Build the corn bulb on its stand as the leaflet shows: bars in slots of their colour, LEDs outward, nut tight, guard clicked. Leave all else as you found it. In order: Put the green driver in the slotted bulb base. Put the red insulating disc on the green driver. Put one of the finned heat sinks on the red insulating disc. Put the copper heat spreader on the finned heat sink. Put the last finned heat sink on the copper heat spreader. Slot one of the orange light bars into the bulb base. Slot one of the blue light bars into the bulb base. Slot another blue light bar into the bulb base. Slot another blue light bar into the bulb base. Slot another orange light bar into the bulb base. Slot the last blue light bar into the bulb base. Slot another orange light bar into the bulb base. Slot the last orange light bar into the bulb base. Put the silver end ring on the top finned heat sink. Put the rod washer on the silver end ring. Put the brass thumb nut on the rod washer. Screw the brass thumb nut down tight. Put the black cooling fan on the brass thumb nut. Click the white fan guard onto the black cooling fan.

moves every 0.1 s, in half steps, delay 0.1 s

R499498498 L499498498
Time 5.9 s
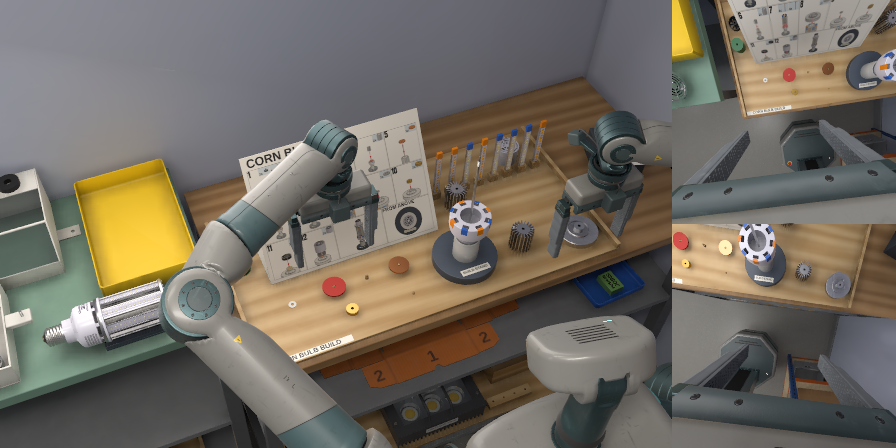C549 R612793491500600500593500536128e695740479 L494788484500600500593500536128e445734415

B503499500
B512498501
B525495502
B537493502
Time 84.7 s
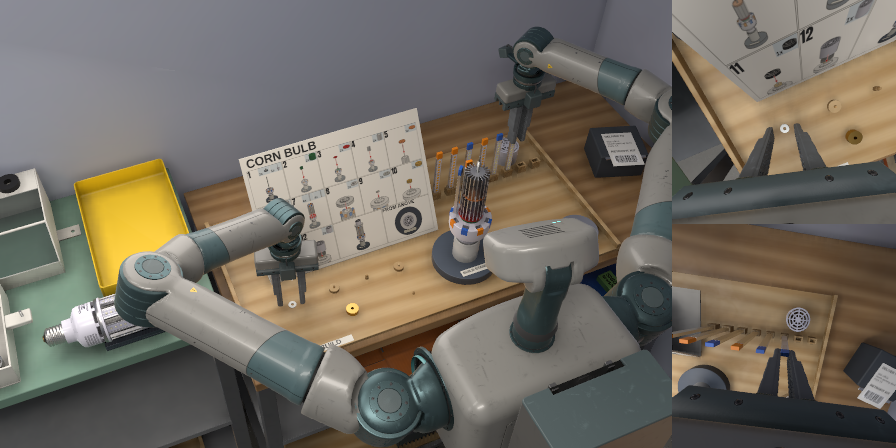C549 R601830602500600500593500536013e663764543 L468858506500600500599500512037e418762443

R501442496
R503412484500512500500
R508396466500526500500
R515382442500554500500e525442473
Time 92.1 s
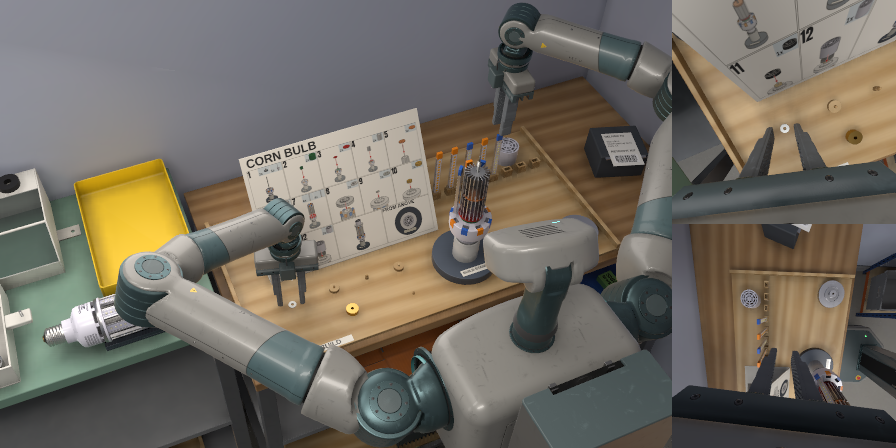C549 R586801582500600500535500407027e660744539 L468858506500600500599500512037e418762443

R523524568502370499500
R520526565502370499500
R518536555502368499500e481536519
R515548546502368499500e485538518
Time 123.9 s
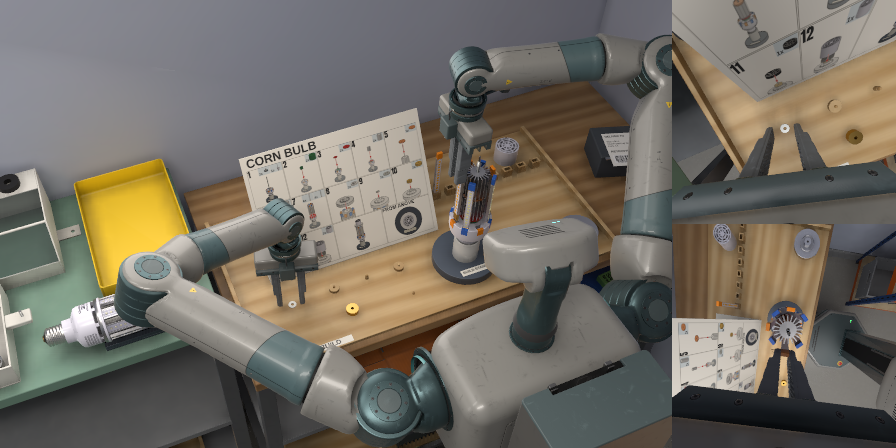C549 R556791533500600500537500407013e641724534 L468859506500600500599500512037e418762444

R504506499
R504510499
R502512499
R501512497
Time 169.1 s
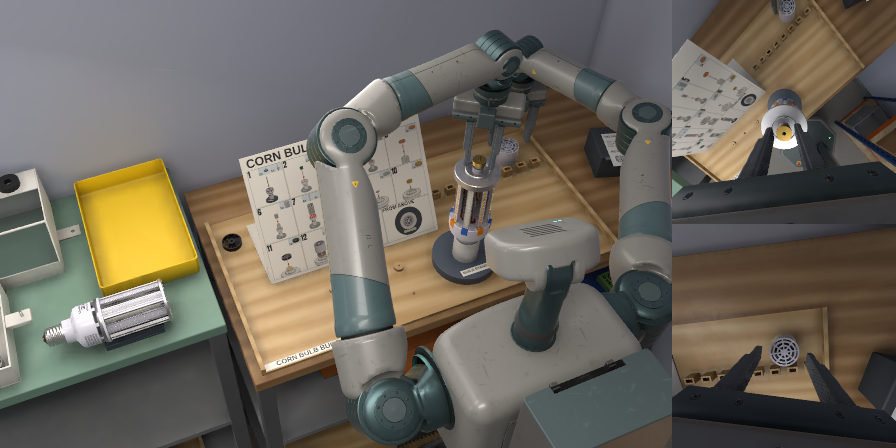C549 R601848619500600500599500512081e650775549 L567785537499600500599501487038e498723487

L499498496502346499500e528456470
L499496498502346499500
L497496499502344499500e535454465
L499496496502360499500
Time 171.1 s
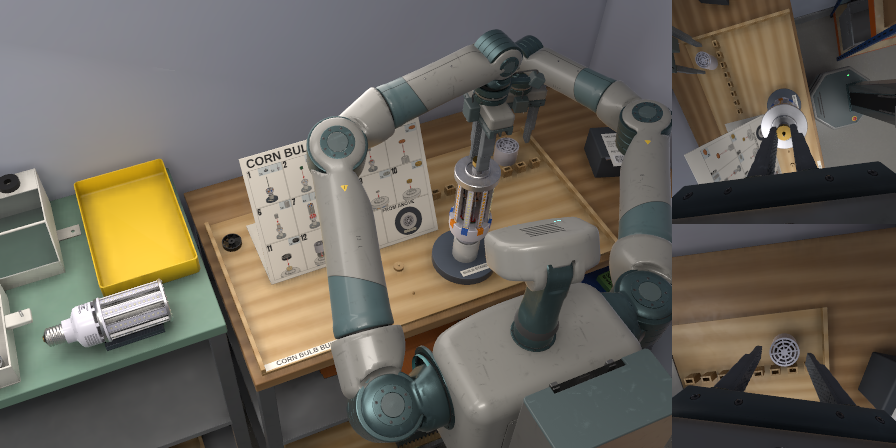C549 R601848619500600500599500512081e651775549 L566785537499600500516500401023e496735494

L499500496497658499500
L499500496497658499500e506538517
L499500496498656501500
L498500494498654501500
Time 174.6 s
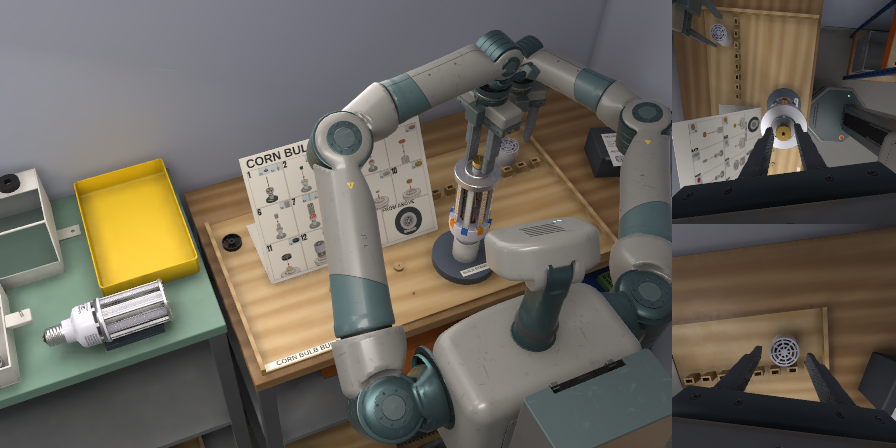C549 R601848619500600500599500512081e651775549 L567785537499600499565500424038e497727490

L499498498501342502500e523456473
L499498498503342501500
L497498499503342501500e526454470
L497498497503342501500
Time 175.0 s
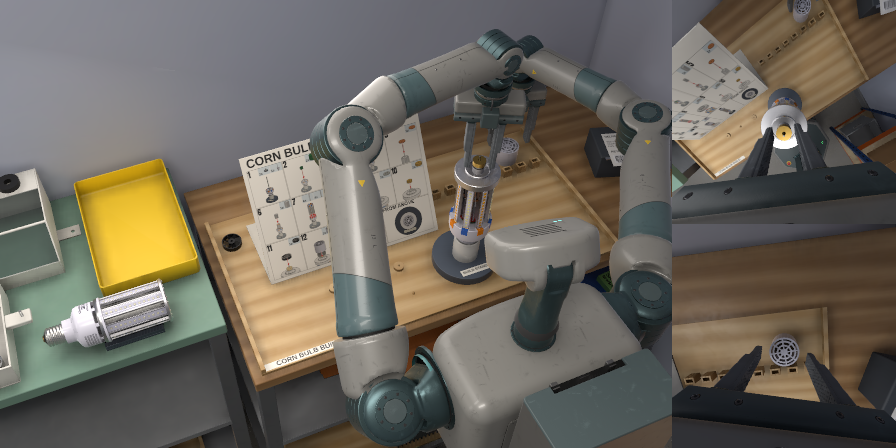C549 R601847619500600500599500512081e650775549 L567785537499600499600501503038e500719485

L499498496503342501500e535456465
L499498496503342501500
L499498496503348501500e540462468
L499498496502422499500e503502501
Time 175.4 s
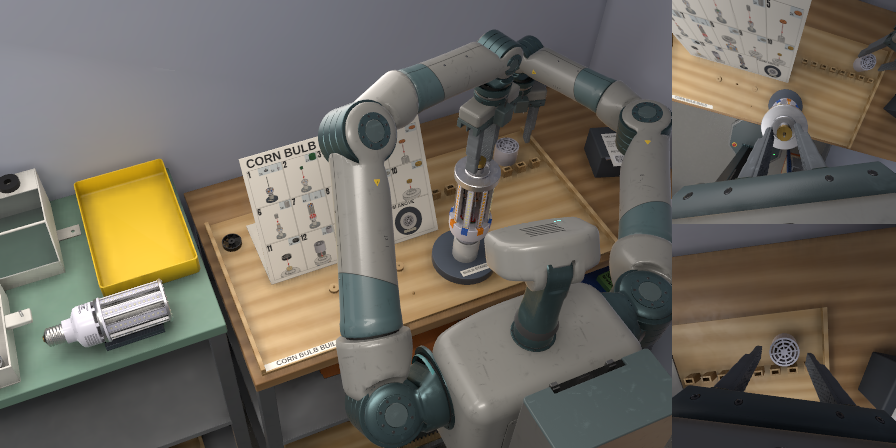C549 R601848619500600500599500512081e650775549 L567785537498600499561502579038e505711479

L499498496501518497475
L499498498499602498500
L496498499499642498500
L495498497497656499500e471560546
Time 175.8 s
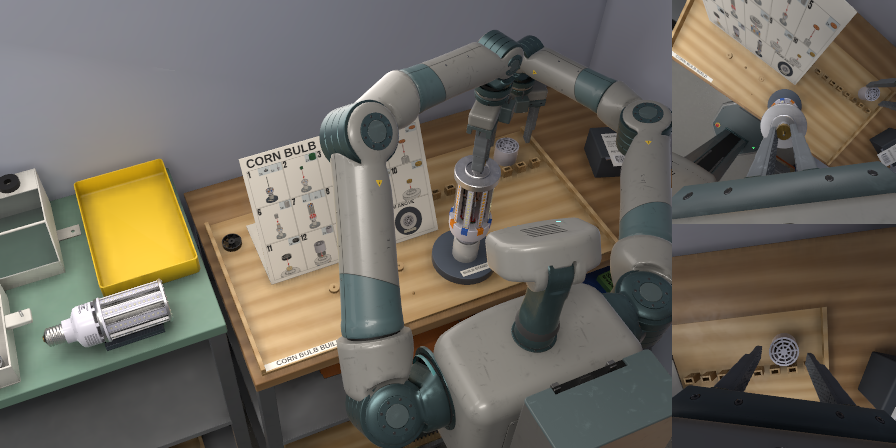C549 R602848619500600500599500512081e650775549 L567785537499600499548501588024e504713480

L495498497497660499500
L496498499497660499500e483556537
L497498499497660499500
L497498499497658499500e490554533
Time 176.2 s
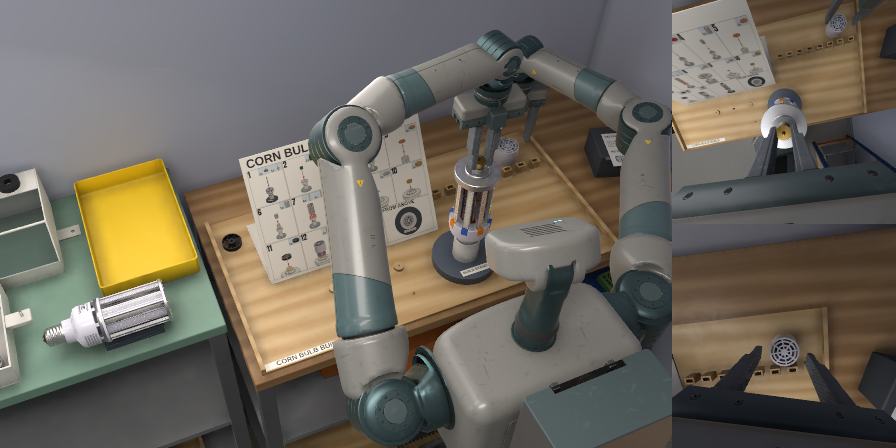C549 R601847619500600500599500512081e650775549 L567785537499600499598501519023e499721486

L497498499499658498500
L497498499499658498500e495548529
L499498498499660498500
L499498498497658499500e500546525
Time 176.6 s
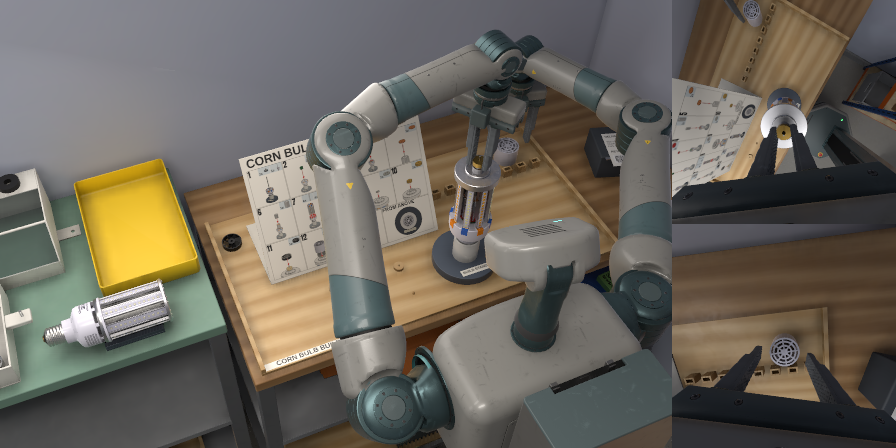C549 R601847619500600500599500512081e650775549 L566785537499600499577501436023e496729491

L501498497497658499500
L501498497497658499500e501544523
L501498496497658497500
L501498496495658497500e504542520
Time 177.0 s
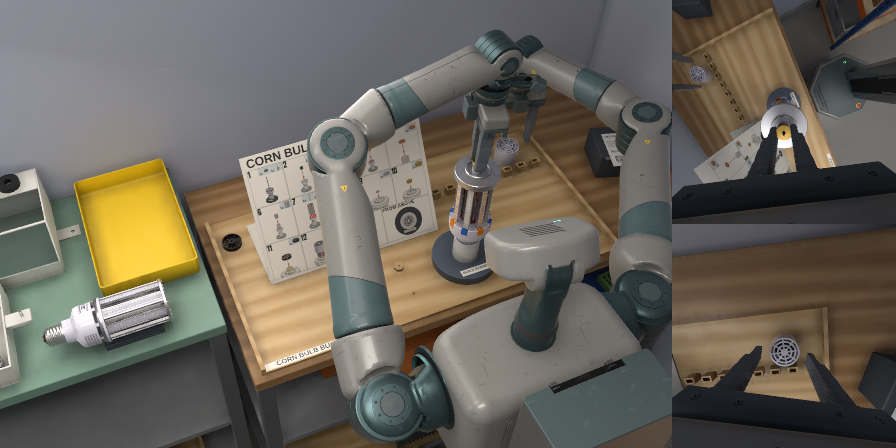C549 R601848619500600500599500512081e651775549 L566785537498600500499500400023e496736495

L501500496496658499500
L500498494496656499500
L500498494497654499500e508536516
L500498494496652499500
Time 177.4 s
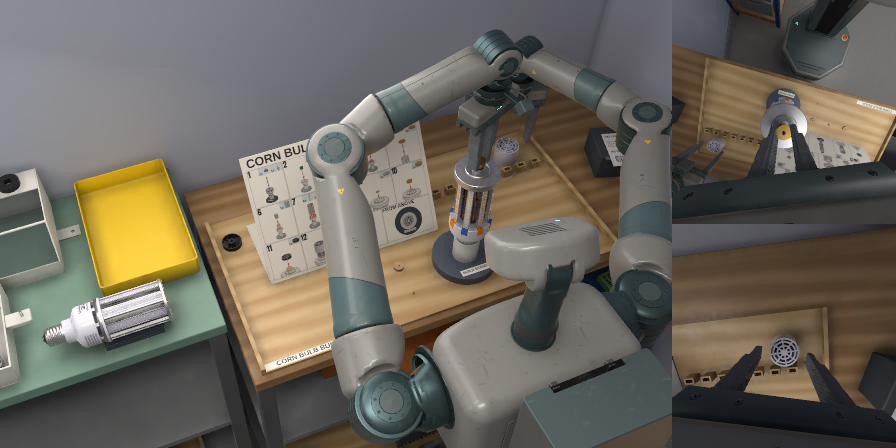C549 R601848619500600500599500512081e651775549 L566785538499600500422499437023e496742498

L500498494496652499500e510528511
L499498492496652499500
L497498492496652499500
L497498492498626501500
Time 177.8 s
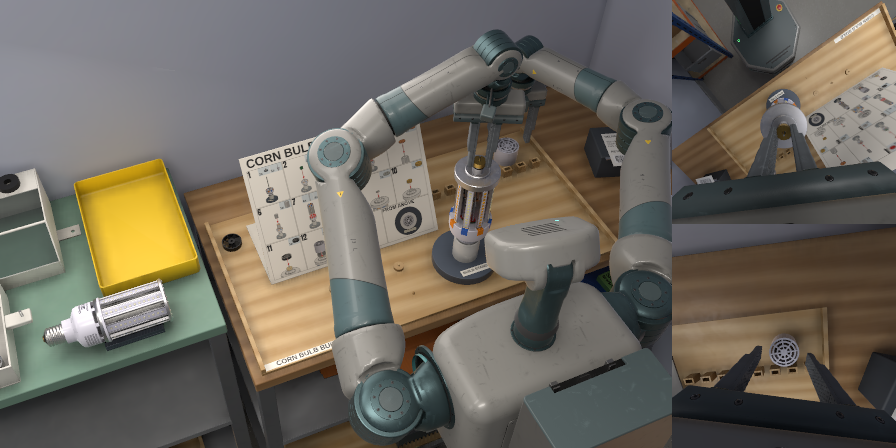C549 R602848619500600500599500512081e651775549 L567785538499600500402499517023e497747499

L497498492498580501500
L496498493498538501500
hold
hold
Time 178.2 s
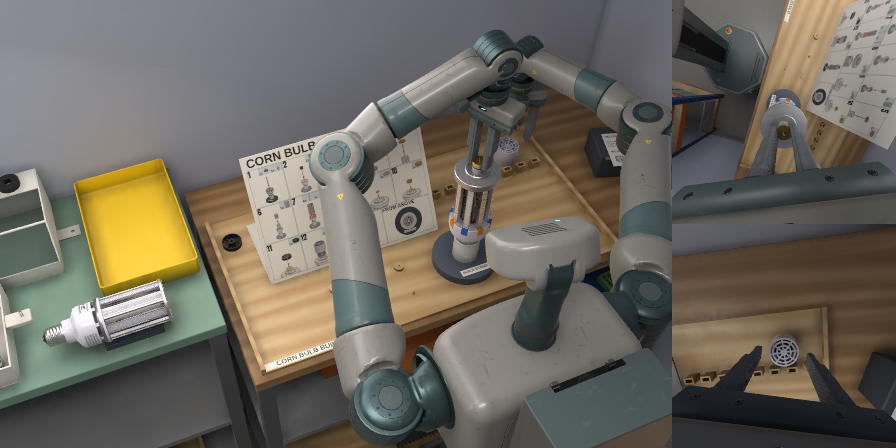C549 R602848619500600500599500512081e651775549 L567785538499600500426499567023e498750501

hold
L499498496500500500500
hold
hold
hold
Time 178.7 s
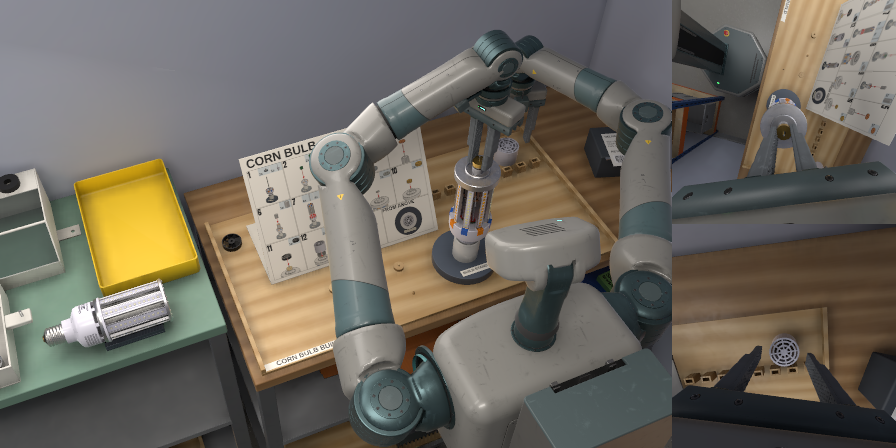C549 R601848619500600500599500512081e651775549 L567785538499600500427499568023e498750501

hold
L499498496500500500500
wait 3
L498498494498452501515e495460485
L498498494498404501500e493446479
L496498495498362501500
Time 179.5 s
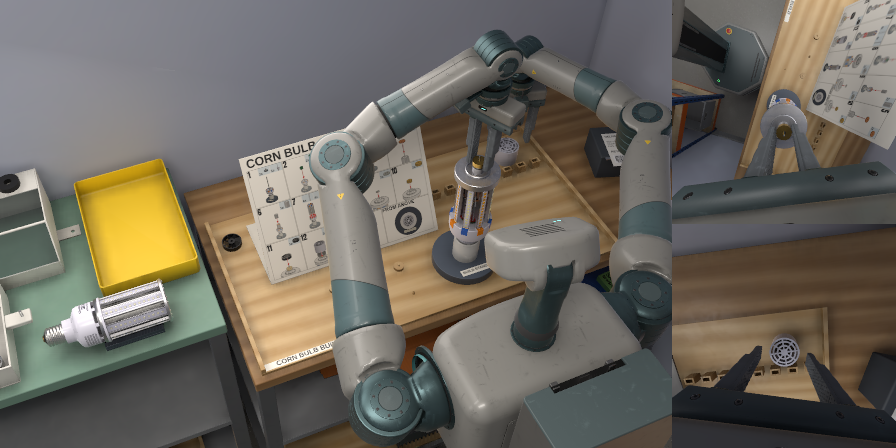C549 R601848619500600500599500512081e651775549 L567785537499600500420500560038e498749500

L497498497500348500500e494460483
L497498497500344500500
L499498498503342501500e499464484
L499498496501342502500
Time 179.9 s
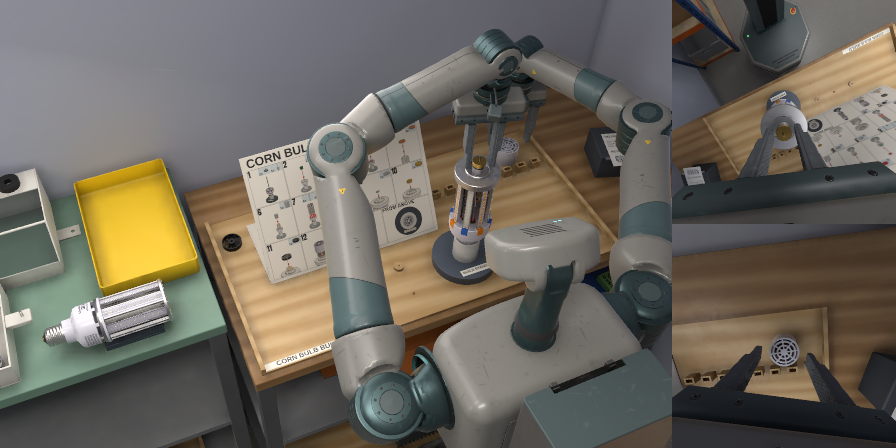C549 R601848619500600500599500512081e651775549 L567785537499600498402499481038e496741497

L499498496501342502500e503462482
L499498496501342502500
L499496496501342502500
L499496496501342502500e508462478
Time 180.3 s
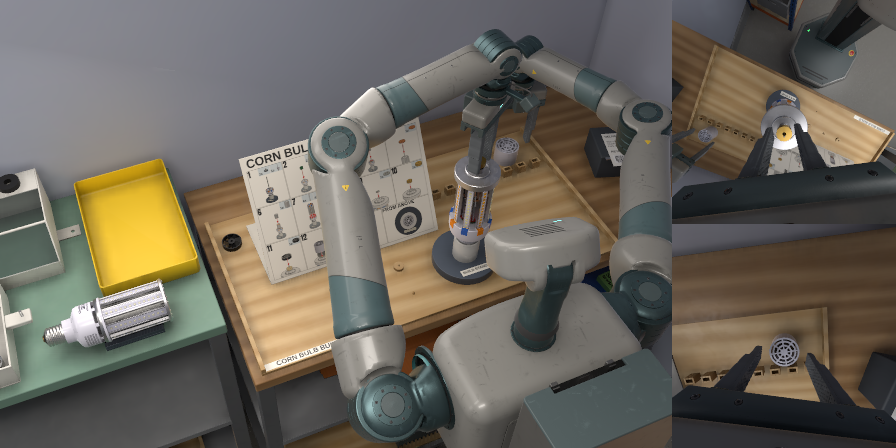C549 R601848619500600500599500512081e651775549 L567785537499600498453498412038e496734494

L499498498503342501500
L497498499503342501500e511456475
L499498496501342502500
L499496496501342502500e519454475
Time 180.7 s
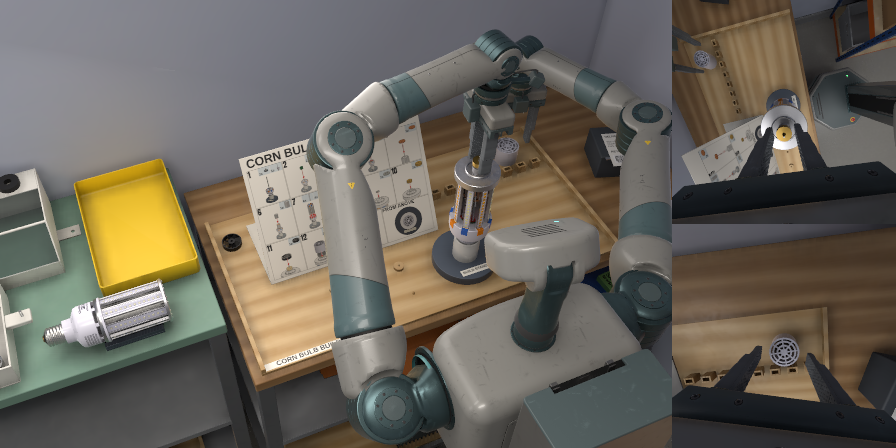C549 R602848619500600500599500512081e651775549 L567785537500600499539499408038e497728490

L499498496501342502500
L499496498501342502500e526454470
L499498496501342502500
L499498496501342502500e531454466
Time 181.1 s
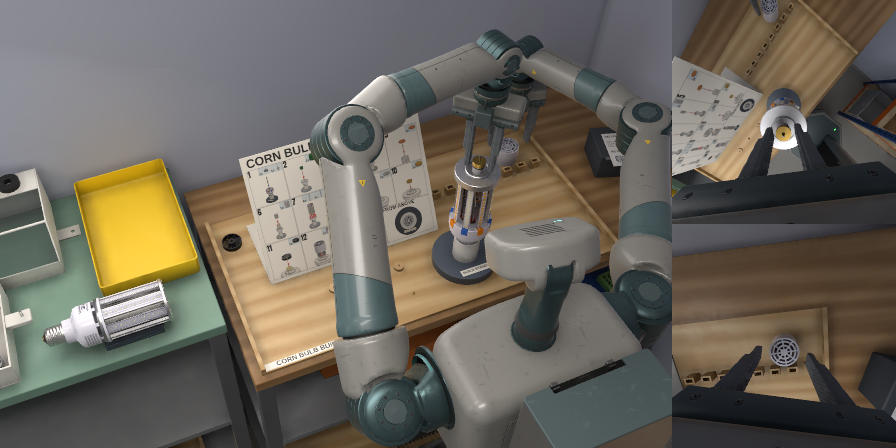C549 R601848619500600500599500512081e650775549 L567785537499600499596500472038e500720485

L499498496503342501500
L499498496503342501500e539456466
L499498498503342501500
L499498498501342502500e549460465
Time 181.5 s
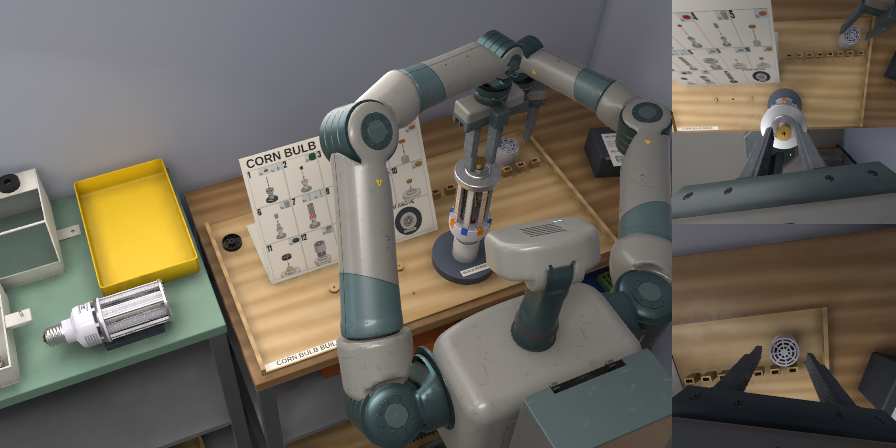C549 R601848619500600500599500512081e650775549 L567785537499600499582501557038e505712479

L499496498500352500500
L499498496500432500500e499508509
L499498496500528500475e454552545
L497500497499608498500
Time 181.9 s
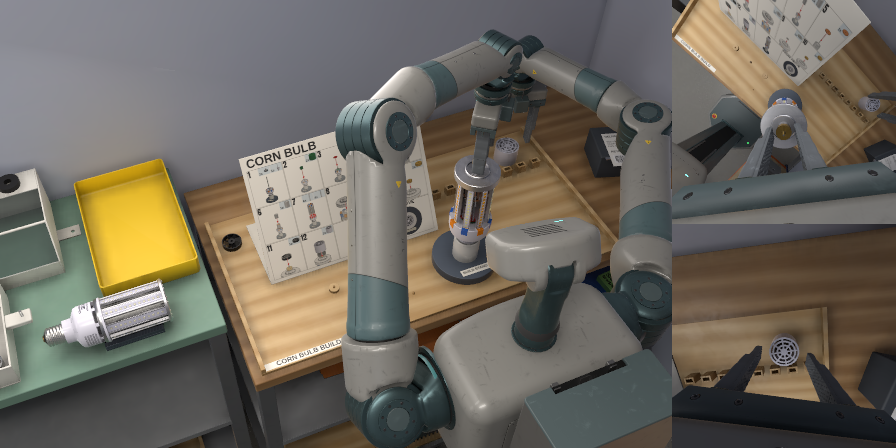C549 R602847619500600500599500512081e650775549 L567785537499600499530502595037e511706474

L494498500499644498500
L494500500501656497500e463562546
L496500501499660498500
L496500501499660498500e478556537
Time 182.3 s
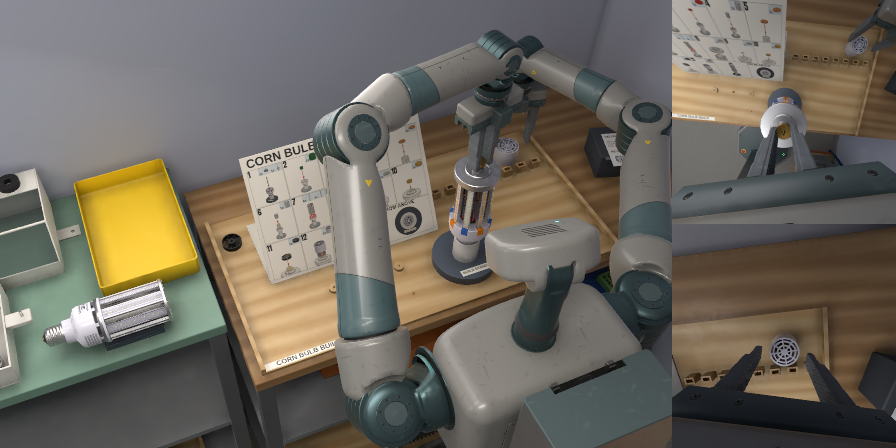C549 R601848619500600500599500512081e650775549 L567785537499600499587501549023e502716483

L497500503499660498500
L499500503499660498500e484554533
L499500503499660496500
L501500502499660496500e491550528
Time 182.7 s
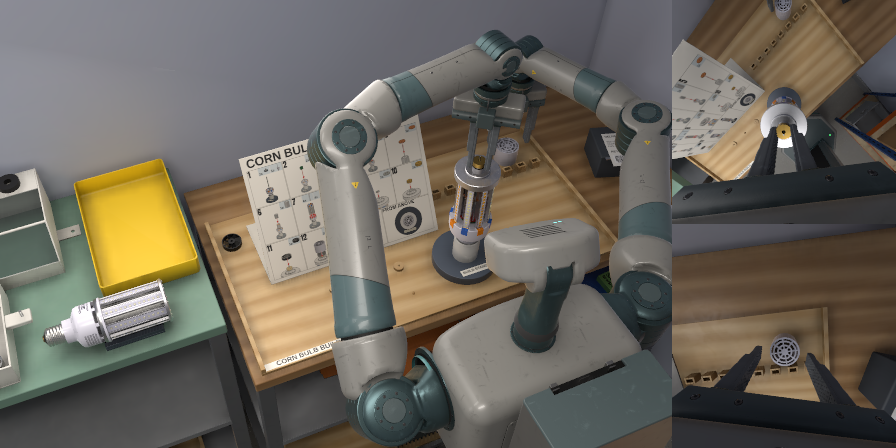C549 R601847619500600500599500512081e650775549 L566785537499600499593501463023e498724488

L503500501499660496500
L503500501501660496500
L504500501499660496500e493548523
L504500499498660494500
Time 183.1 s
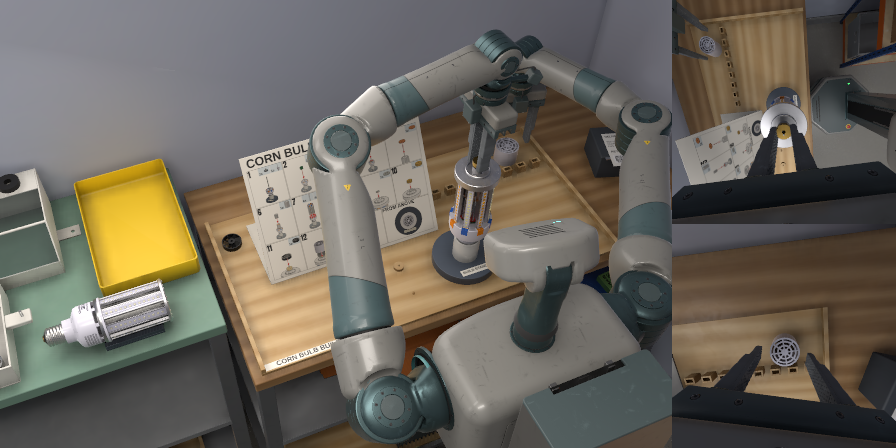C549 R601848619500600500599500512081e650775549 L566785537498600499530500405023e497732492

L506500498498660494500
L505500496496660495500e501546521
L505498496497660497500
L504498494497660497500
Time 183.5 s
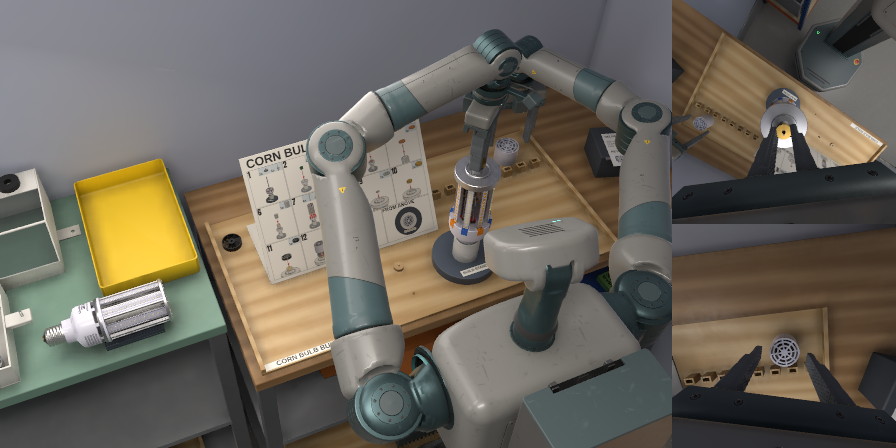C549 R601848619500600500599500512081e651775549 L566785538499600499446499416023e496738496

L504498492497658497500e506538517
L504498492497654497500
L501498491497654497500
L501498491497654497500e507534515
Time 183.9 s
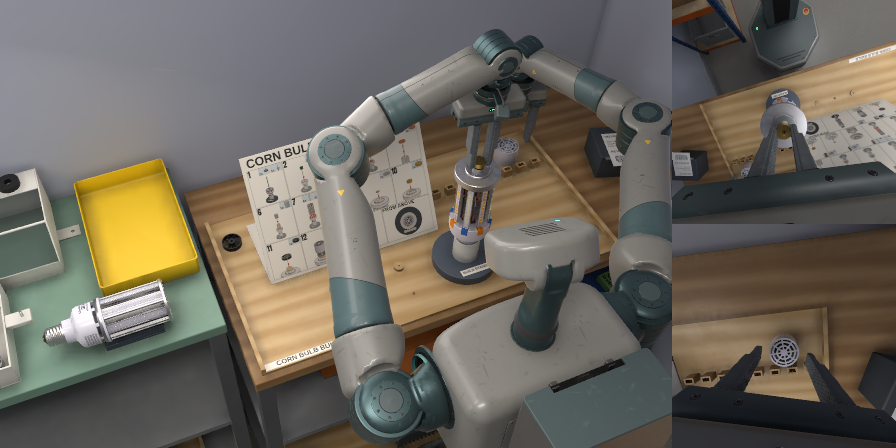C549 R602848619500600500599500512081e651775549 L567785538499600500401499487023e496744498

L501498491497652497500e506532513
L499498492497624499500e508524510
L497498492497578499500e506516506
hold
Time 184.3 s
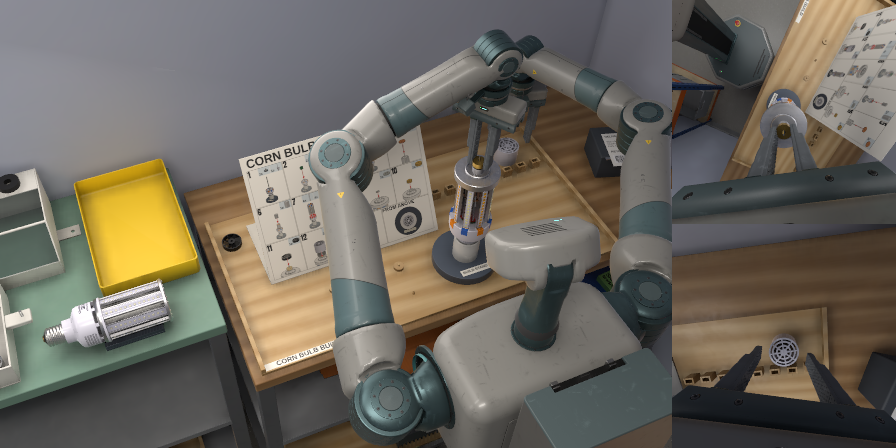C549 R602848619500600500599500512081e651775549 L567785538499600500420499560023e497748500

hold
hold
hold
L497498492497452499515e498484494
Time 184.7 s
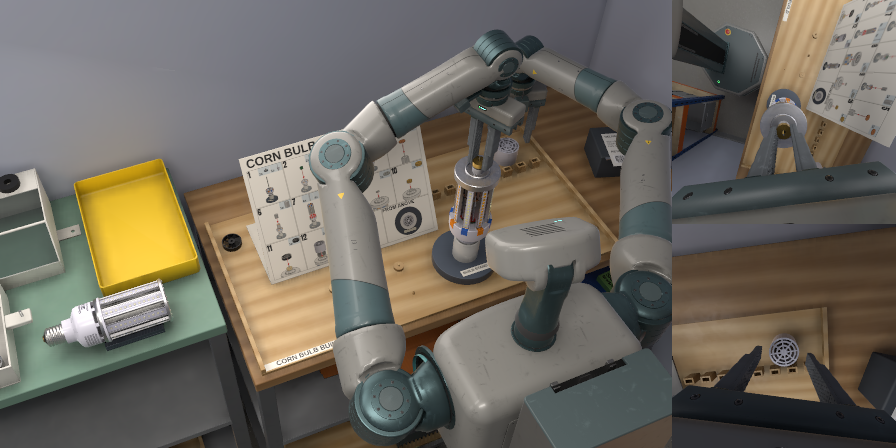C549 R602848619500600500599500512081e651775549 L567785538500600500426500567023e497749500

L498498494497404499500e497474491
L498498494498362501500
L499498496500348500500
L501498497500344500500e501472489
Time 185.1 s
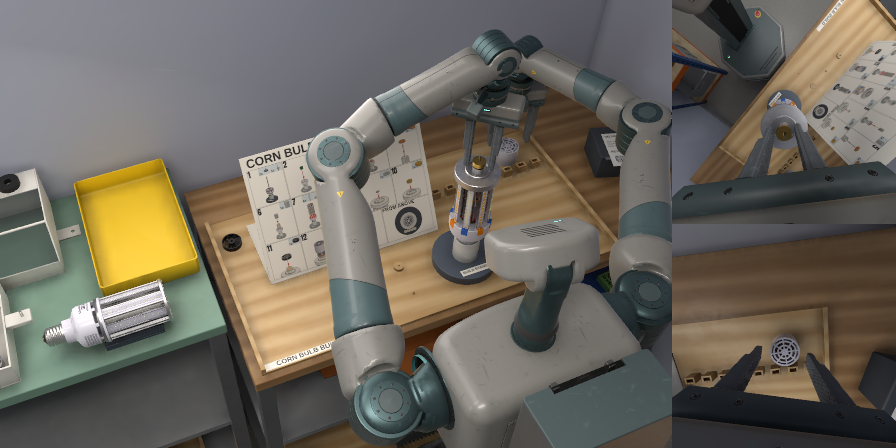C549 R601847619500600500599500512081e651775549 L567785537500600499403500522038e496745499

L499498498500342500500
L499498496501342502500e501464485
L499498496499342503500
L499498496499342503500e503464484
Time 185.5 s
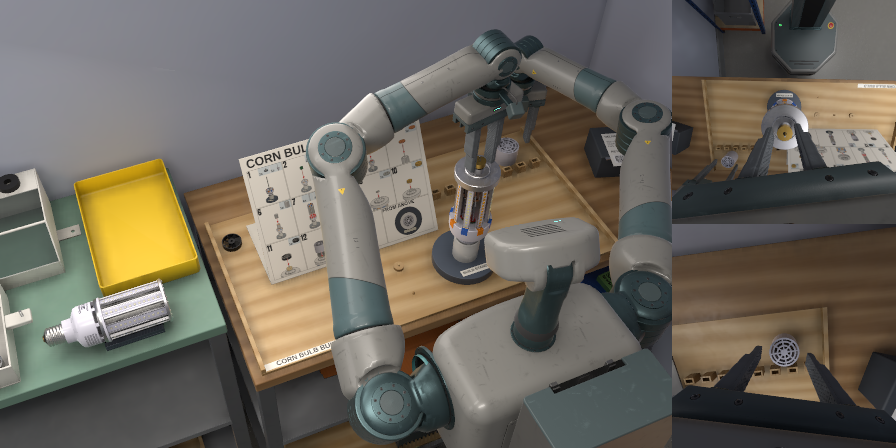C549 R601848619500600500599500512081e651775549 L567785537500600499421499439038e496740496

L499498496500342500500
L497498497501342502500e504460480
L499498496501342502500
L499496498501342502500e511458477
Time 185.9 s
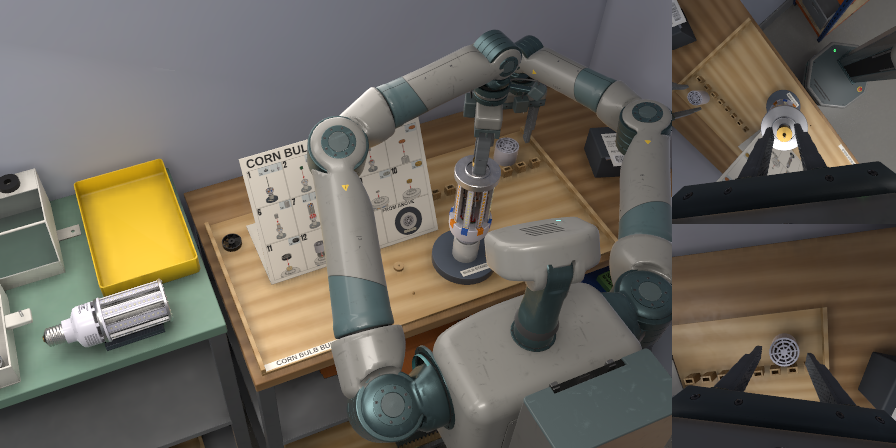C549 R601848619500600500599500512081e651775549 L567785537500600499497499400038e496734494

L499496498501342502500
L499498496501342502500e513458477
L499498496500342500500
L499498496500344500500e518456473
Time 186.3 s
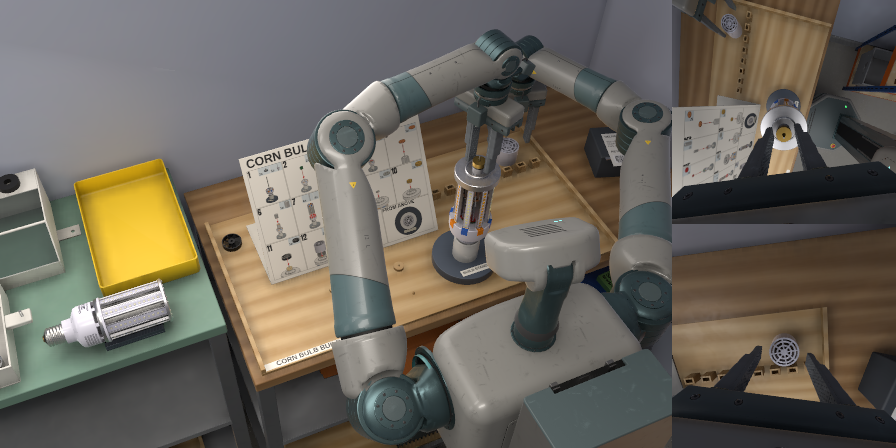C549 R601848619500600500599500512081e651775549 L567785537500600499576500435038e497727490

L497498497500344500500
L497498497501342502500e526454470
L499498496501342502500
L499496498501342502500e536454469
